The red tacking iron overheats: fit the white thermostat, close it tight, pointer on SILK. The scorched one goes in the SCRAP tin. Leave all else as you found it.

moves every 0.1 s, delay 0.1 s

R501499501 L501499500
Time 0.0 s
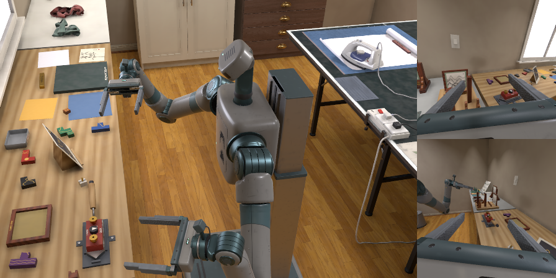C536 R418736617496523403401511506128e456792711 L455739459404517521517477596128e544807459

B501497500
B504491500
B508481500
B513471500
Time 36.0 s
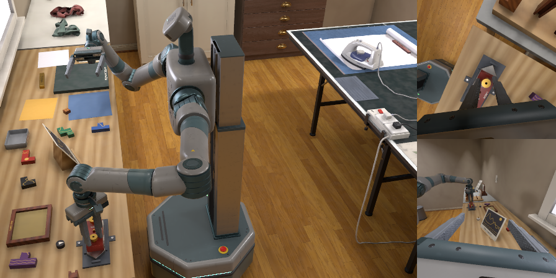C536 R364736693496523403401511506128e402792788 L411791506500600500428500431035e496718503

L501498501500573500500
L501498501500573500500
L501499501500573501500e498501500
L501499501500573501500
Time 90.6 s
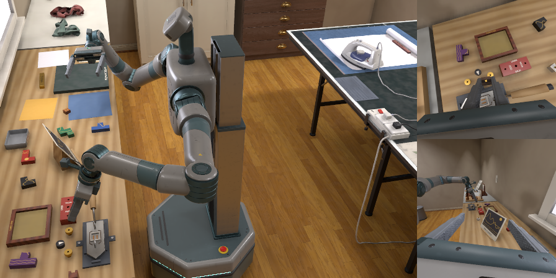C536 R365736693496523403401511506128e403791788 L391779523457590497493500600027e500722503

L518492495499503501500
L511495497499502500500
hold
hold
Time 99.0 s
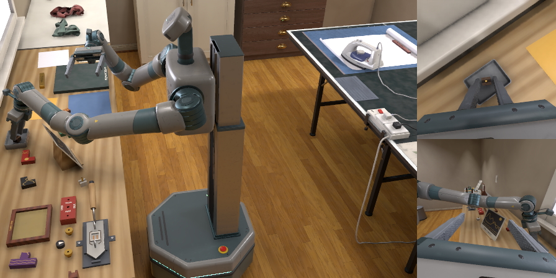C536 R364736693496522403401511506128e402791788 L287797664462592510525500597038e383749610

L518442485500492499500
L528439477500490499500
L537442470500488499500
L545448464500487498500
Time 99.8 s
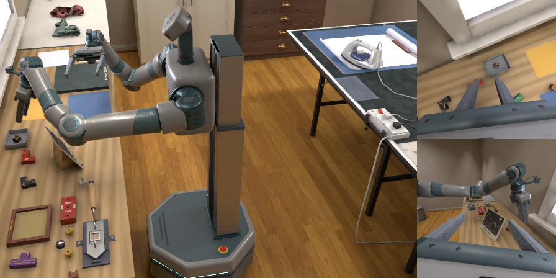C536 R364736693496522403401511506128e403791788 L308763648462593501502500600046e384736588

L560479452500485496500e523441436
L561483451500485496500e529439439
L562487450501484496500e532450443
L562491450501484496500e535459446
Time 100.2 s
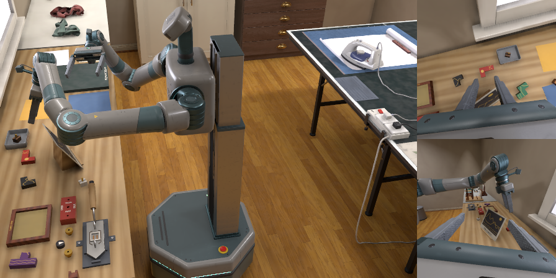C536 R364736693496522403401511506128e403791788 L327755633464593494485500599046e391717566

L562495450501484496500e536470449
L562499450501485496500
L562502450501485497500e538486453
L562508451501485497500e541487454
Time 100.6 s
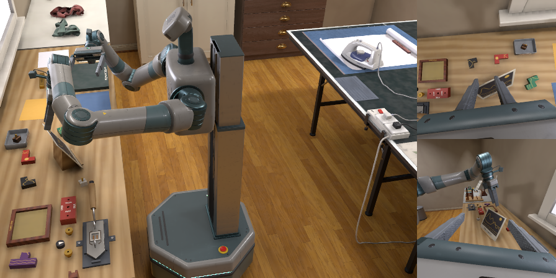C536 R364736693496522403401511506128e403792788 L348753617468594489467500595046e404705548

L561513451501486497500e542493455
L559523454501487497500e539505459
L554533457501488497500
L544546465500490497500
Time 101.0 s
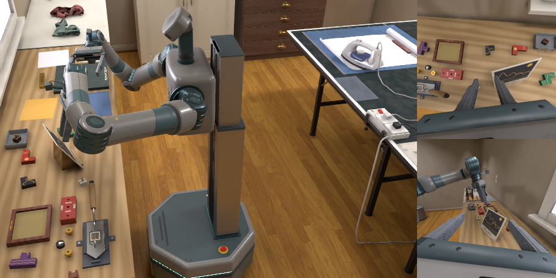C536 R364736693496522403401511506128e403791788 L368756601472595486453499588046e418703533

L529557477500492497500
L516565488500495498500
L507567496e498539495
L504560499e496535499
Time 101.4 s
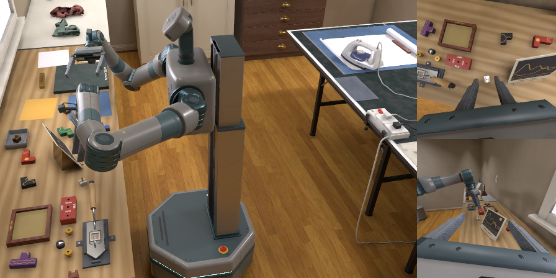C536 R364736693496523403401511506128e403791788 L379774592475595483444500583046e425713524

L503546500e498527498
L502530500
hold
L501505500
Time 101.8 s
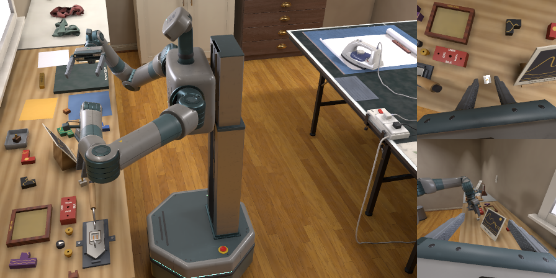C536 R364736693496523403401511506128e403791788 L380792592476596483443500582046e424723524

hold
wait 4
L500499500
hold
hold
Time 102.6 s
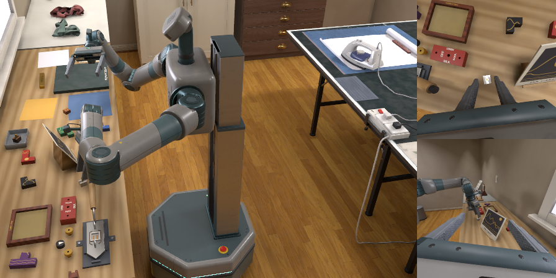C536 R364736693496523403401511506128e403791788 L380793592476596483443500582046e424724524

hold
L500506499500500500491
L499513499500499500500
L500521499
L500523499
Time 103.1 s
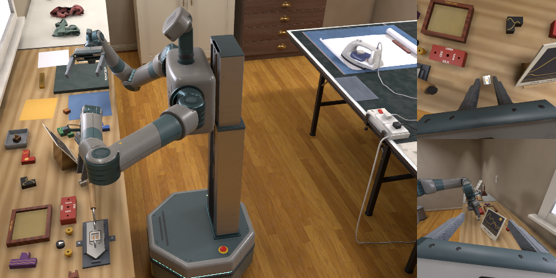C536 R364736693496523403401511506128e403791788 L379795592476596483443500582037e424725524

L501520500
L501514500
hold
L501503500500500501481
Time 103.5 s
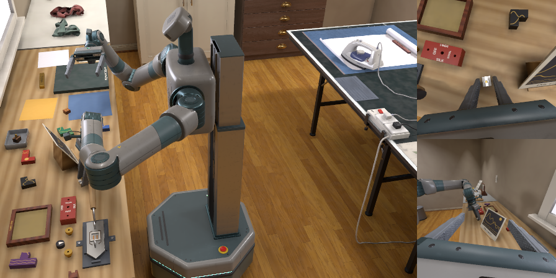C536 R364736693496523403401511506128e403791788 L379802592476596483443500582037e424730524

hold
hold
hold
hold
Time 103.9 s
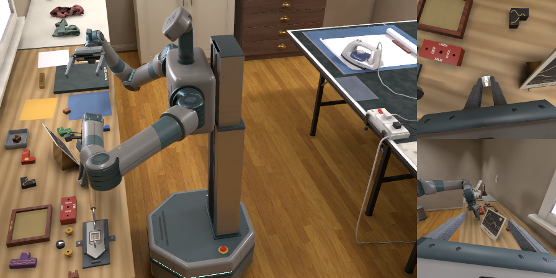C536 R364736693496523403401511506128e403791788 L379803592476595483443500582023e424731524

L501498500
L501495500
L501490499
L501484499
L502478497e503484498
L503473494
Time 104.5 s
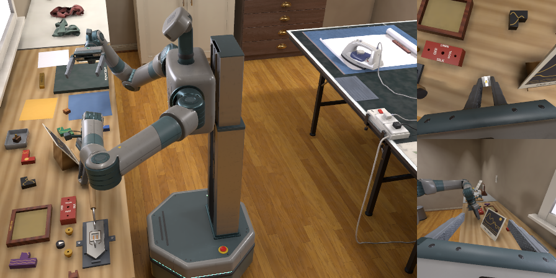C536 R364736693496523403401511506128e403791788 L379800592475595483443500582023e424729524

L504476491
L505482490
L504490493
hold
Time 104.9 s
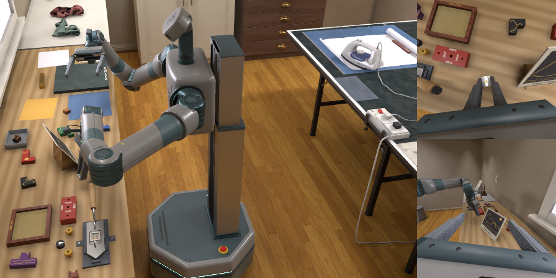C536 R364736693496523403401511506128e402792788 L380793589475595483443500582023e427724522

L501498498
hold
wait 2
L501496500
L501493500
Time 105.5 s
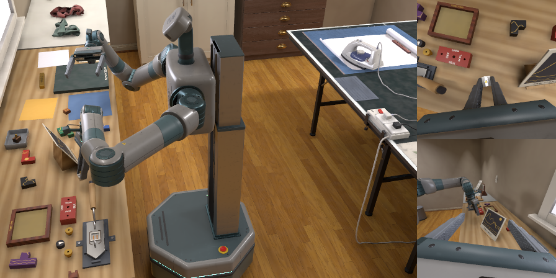C536 R364736693496523403401511506128e402791788 L380792588476595483443500582023e428723521

L501487500
L501481500
L501471499500499500500
L503463496500496500500
